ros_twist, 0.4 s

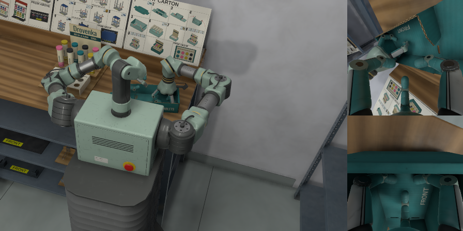R 525 -76 2, 1 0 -100, -96 28 0, 37, tips 0 -27 133, 23 13 132, -23 13 133. L 507 38 107, 24 -66 -71, -24 66 -71, 44, tips 0 30 133, 26 -15 132, -26 -15 133. Base. Camera -884 -283 1232, 73 8 -68, 20 -97 11

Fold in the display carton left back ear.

right_twist: {linear: {x: 0.000, y: 0.000, z: 0.000}, angular: {x: 0.00, y: 0.00, z: 0.00}}
right_gripper: {position: 0.045}
right_thumb: {thumb_x: 0.000, thumb_y: 0.001, thumb_z: -0.003}
right_index: {index_x: 0.000, index_y: 0.000, index_z: 0.000}
right_middle: {middle_x: 0.000, middle_y: 0.000, middle_z: 0.000}
left_twist: {linear: {x: 0.144, y: 0.132, z: -0.011}, angular: {x: 0.01, y: 0.00, z: 0.44}}
left_gripper: {position: 0.044}
left_thumb: {thumb_x: 0.000, thumb_y: 0.000, thumb_z: 0.000}
left_index: {index_x: 0.000, index_y: 0.000, index_z: 0.000}
left_middle: {middle_x: 0.000, middle_y: 0.000, middle_z: 0.000}
cmd_vel: {linear: {x: 0.000, y: 0.000}, angular: {z: 0.000}}
